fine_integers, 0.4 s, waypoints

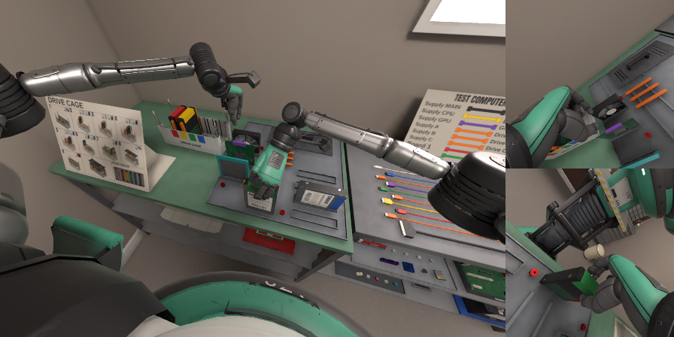R 361 77 137, 0 33 -94, -100 1 0, 32, tips 15 23 124, 23 71 125, 6 71 125, -10 40 66, -22 39 60. L 542 217 234, 0 0 -100, -100 -2 0, 9, tips 15 -30 124, 15 -63 126, 7 -44 74, -10 -40 66, -21 -39 59. Base. Head 17 49. Camera 87 22 562, 61 19 -77, 28 -96 -1
36052,7704,13713,-20238,20527,3439,3229,1492,2343,12439,2348,7093,12541,599,7052,12536,-986,4034,6592,-2172,3902,5986,54239,21726,23374,22369,-22036,53,884,1501,-2990,12443,1527,-6344,12554,659,-4404,7426,-968,-4035,6600,-2097,-3869,5913,0,0,0,2882,8494

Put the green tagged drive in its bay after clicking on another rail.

36044,7736,13776,-20267,20510,3452,1839,1499,2998,12443,2348,6234,12544,597,6205,12543,-1070,4036,6593,-2153,3903,6000,54242,21715,23370,22369,-22035,52,905,1521,-3022,12383,1462,-6406,12578,656,-4395,7426,-970,-4038,6617,-2071,-3870,5912,0,-6,-2,2874,8468
